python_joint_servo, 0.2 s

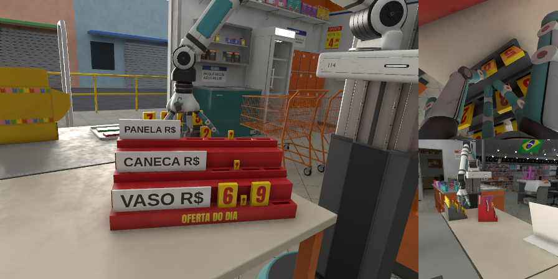R joints 28 58 88 0 35 61, 575 -271 119, -1 0 -100, 3 -100 0, 21, tips 0 -19 147, 113 -37 129, 11 15 147, -11 15 147, -112 -36 129. Torso joints 857. Base. Camera 924 474 338, -50 -82 -26, -86 51 6
arm.servo_j([0.485, 1.005, 1.529, -0.002, 0.614, 1.059])
arm.gripper.move(0.021)
arm.move_thumb(0.000, -0.019, 0.147)
arm.move_index(0.113, -0.037, 0.129)
arm.move_middle(0.011, 0.015, 0.147)
arm.move_ring(-0.011, 0.015, 0.147)
arm.move_little(-0.112, -0.036, 0.129)
torso.move(0.857)
base.move(0.000, 0.000, 0.000)

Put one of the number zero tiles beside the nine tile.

arm.servo_j([0.485, 1.050, 1.512, -0.001, 0.578, 1.059])
arm.move_index(0.112, -0.036, 0.129)
arm.move_middle(0.011, 0.015, 0.146)
arm.move_little(-0.113, -0.036, 0.129)
